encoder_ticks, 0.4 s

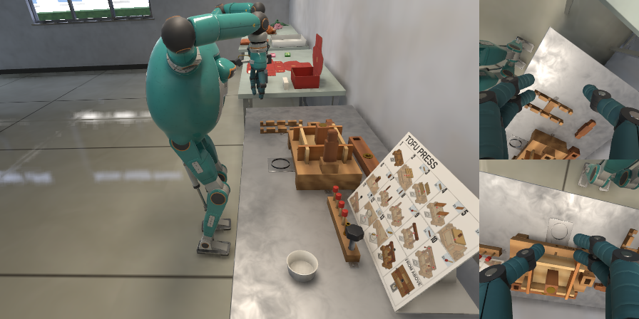R joints 112 104 -90 131 112 -87 -57, 306 -328 1071, 0 1 -100, -26 96 1, 36, tips 0 -27 145, 12 26 147, -12 26 147. L joints 77 102 -52 130 -68 92 80, 310 333 1067, 0 0 -100, 86 51 0, 60, tips 0 39 146, 12 -38 147, -12 -38 147. Torso joints 483. Base. Camera 304 -1403 1418, -7 86 -51, 100 5 -5
3327,3232,1022,3540,3320,1057,1401,36,0,-27,145,12,26,147,-12,26,147,2929,3209,1455,3523,1269,3092,2961,60,0,39,146,12,-38,147,-12,-38,147,483,0,0,2048

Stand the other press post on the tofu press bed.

3326,3234,1022,3539,3320,1058,1398,36,0,-27,146,12,26,147,-12,26,147,2930,3206,1456,3523,1269,3095,2965,61,0,39,146,12,-38,147,-12,-38,147,483,11,-39,2023
